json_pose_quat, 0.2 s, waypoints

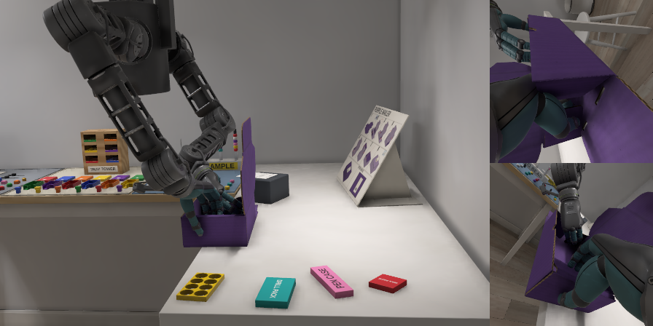R 279 -414 55, 21 22 -95, 22 94 27, 50, tips 15 14 124, 21 77 125, 4 80 125, -12 79 122. L 330 -219 21, 77 10 -63, -10 99 5, 0, tips 16 -35 122, 21 -48 125, 5 -45 123, -12 -43 120. Base. Camera 565 -1689 422, -14 98 -17, 99 13 -5
{"right": {"position": [0.279, -0.414, 0.055], "rotation": [0.094, 0.122, 0.980, 0.124], "gripper": 0.050, "thumb": [0.015, 0.014, 0.124], "index": [0.021, 0.077, 0.125], "middle": [0.004, 0.080, 0.125], "ring": [-0.012, 0.079, 0.122]}, "left": {"position": [0.330, -0.219, 0.021], "rotation": [0.428, -0.034, 0.902, 0.041], "gripper": 0.000, "thumb": [0.016, -0.035, 0.122], "index": [0.021, -0.048, 0.125], "middle": [0.005, -0.045, 0.123], "ring": [-0.012, -0.043, 0.120]}, "base": [0.000, 0.000, 0.000]}

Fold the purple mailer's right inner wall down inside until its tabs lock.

{"right": {"position": [0.282, -0.411, 0.043], "rotation": [0.088, 0.071, 0.991, 0.067], "gripper": 0.049, "index": [0.021, 0.078, 0.126], "middle": [0.004, 0.079, 0.125]}, "left": {"position": [0.327, -0.216, 0.009], "rotation": [0.430, -0.032, 0.901, 0.043], "thumb": [0.019, -0.062, 0.110], "index": [0.019, -0.029, 0.114], "middle": [0.005, -0.040, 0.120], "ring": [-0.012, -0.043, 0.119]}}
